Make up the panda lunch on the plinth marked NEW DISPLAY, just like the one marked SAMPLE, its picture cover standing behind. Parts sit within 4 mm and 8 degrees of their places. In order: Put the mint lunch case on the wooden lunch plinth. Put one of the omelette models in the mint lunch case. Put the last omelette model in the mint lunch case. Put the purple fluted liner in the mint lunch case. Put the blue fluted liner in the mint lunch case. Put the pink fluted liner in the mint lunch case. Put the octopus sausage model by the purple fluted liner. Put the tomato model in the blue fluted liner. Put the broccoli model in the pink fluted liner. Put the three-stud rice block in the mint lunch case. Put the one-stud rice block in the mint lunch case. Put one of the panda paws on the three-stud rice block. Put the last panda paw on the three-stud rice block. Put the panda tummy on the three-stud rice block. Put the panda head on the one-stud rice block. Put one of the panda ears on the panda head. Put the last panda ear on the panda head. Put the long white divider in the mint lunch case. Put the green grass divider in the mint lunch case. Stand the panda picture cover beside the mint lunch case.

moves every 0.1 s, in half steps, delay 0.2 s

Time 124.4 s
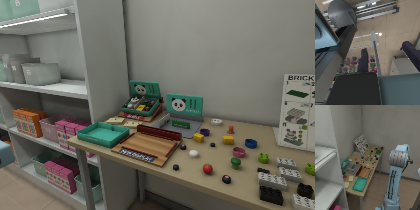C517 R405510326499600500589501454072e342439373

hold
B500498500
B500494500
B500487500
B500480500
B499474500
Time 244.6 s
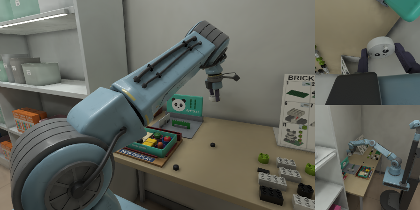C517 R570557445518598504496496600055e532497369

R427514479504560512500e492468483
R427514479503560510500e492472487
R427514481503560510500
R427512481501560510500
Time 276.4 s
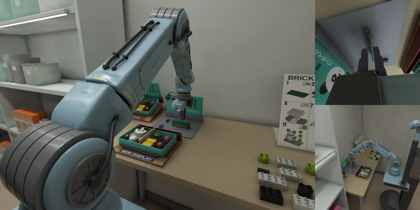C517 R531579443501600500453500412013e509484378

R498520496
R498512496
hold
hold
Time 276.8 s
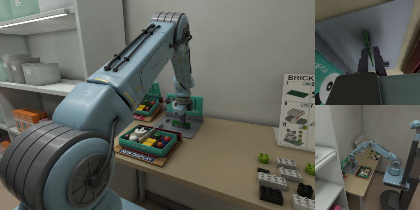C517 R531584443501600500453500412013e509486379

R500500500500500500487
hold
hold
hold
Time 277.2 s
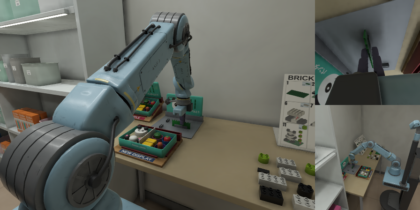C517 R531584442501600500453500412006e509487379

hold
R502500502
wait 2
R502480502
R500460498
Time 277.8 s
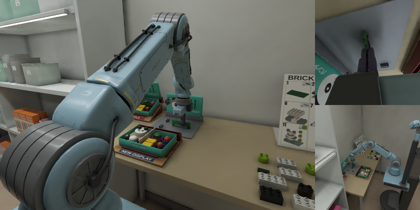C517 R530584442500600499453500412002e509487379

R490448481
R475450459
R459458435
R451468418
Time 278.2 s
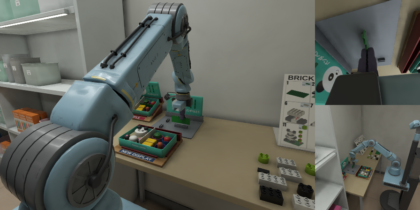C517 R529576439501600500453500412002e508482377

R446474410
R446476406e474434441
R443480404e472438439
R443480404e466444440
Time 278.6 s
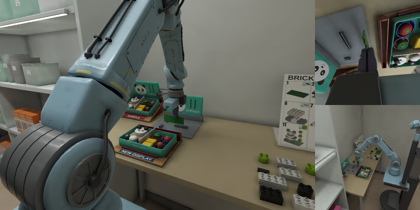C517 R518570422501600500453501412002e501466365

R446488412498502500500e467454448
R454498423
R469516450
R483526474
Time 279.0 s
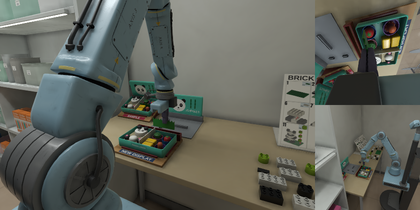C517 R506566402501600500452500412002e494453353

R495520491
hold
hold
hold
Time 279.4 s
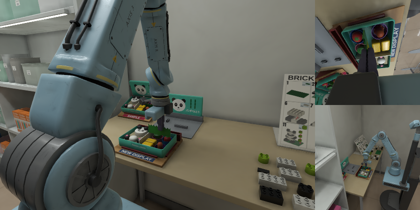C517 R503570397501600499452500412002e493452351

R500500500500498500500
R500504498502498502500
R500512500
R500518500
R498514502
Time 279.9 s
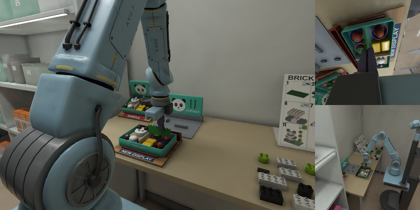C517 R503570396500600500453500412002e493452351

R496508502
R496512501
R498518500
R502516500
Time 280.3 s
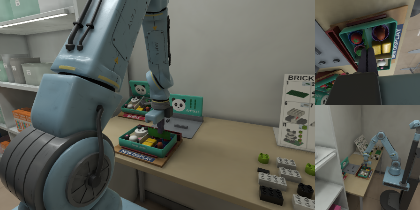C517 R502573397500600500453500412002e494454353

R502510500
R500508498
R499508496
R497508494
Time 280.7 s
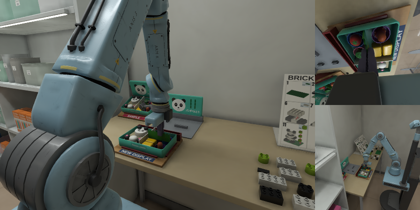C517 R502576397500600501453500412002e494455355

R497508492
R497510494498496500500
R500510498498494500500
R502510502498502502500
